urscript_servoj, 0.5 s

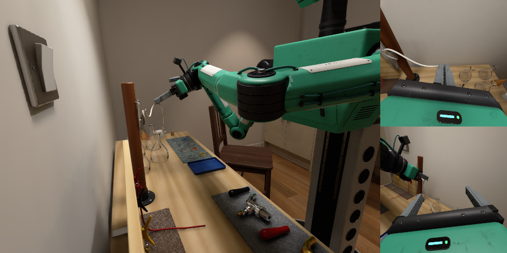R joints 2 30 46 132 -96 72 -42, 473 -433 365, 89 45 -7, 44 -82 36, 110. L joints 83 -11 -82 87 21 -88 -101, 618 -254 319, 86 -20 -47, -23 -97 0, 3. Torso joints 609. Camera 751 507 420, -31 -91 -27, -94 34 -4
servoj([0.0358, 0.5177, 0.8012, 2.3101, -1.6831, 1.2513, -0.7321]) # right
rq_move(0) # right
servoj([1.4467, -0.1860, -1.4305, 1.5167, 0.3617, -1.5373, -1.7616]) # left
rq_move(248) # left
set_torso([0.609])

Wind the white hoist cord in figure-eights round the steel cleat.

servoj([0.0358, 0.5175, 0.8008, 2.3107, -1.6839, 1.2510, -0.7314]) # right
servoj([1.2879, -0.1036, -1.5679, 1.5950, 0.2621, -1.4949, -1.6557]) # left
rq_move(250) # left
